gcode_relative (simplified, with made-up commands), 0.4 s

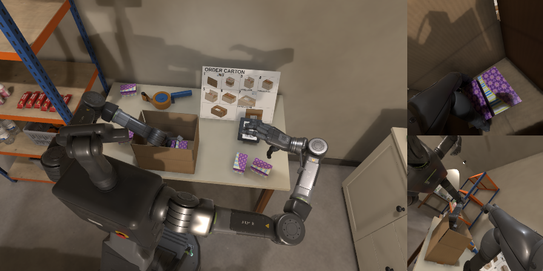R 380 -363 1171, 0 71 -71, 0 71 71, 96, tips 15 -36 106, 21 130 107, 4 131 108, -12 131 105, -30 124 85. L 422 56 844, -11 -11 -99, -95 -28 14, 93, tips 15 10 124, 21 -98 125, 4 -99 126, -13 -99 122, -28 -95 107. Base. Camera -220 -386 2047, 53 21 -82, 37 -93 0

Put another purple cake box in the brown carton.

T2 G91 G1 X0.0 Y0.0 Z0.0 A0.0 B0.0 C0.0 S96.0
T2 M100 (thumb) 0.2 9.7 -3.0
T2 M100 (index) -0.2 -7.6 -0.7
T2 M100 (middle) 0.0 -5.8 0.2
T2 M100 (ring) -0.1 -5.0 0.1
T2 M100 (little) 0.1 -3.9 -1.3
